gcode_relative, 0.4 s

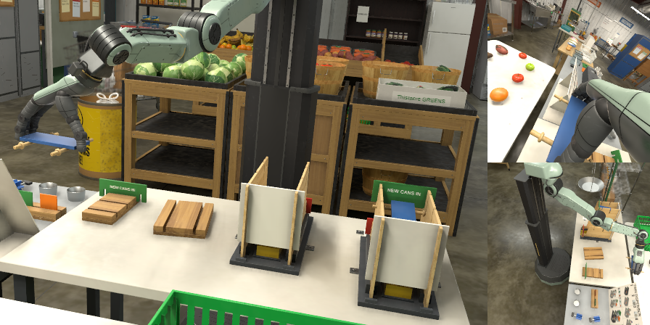R 860 -134 281, 14 2 -99, 11 -99 0, 115, tips 19 -27 140, 27 137 141, 5 137 142, -16 138 138. Base. Camera 1723 783 624, -86 -43 -29, -46 88 7

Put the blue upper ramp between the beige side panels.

G91 G1 X-6.7 Y6.4 Z0.0 A0.0 B-0.8 C1.5 S115.2
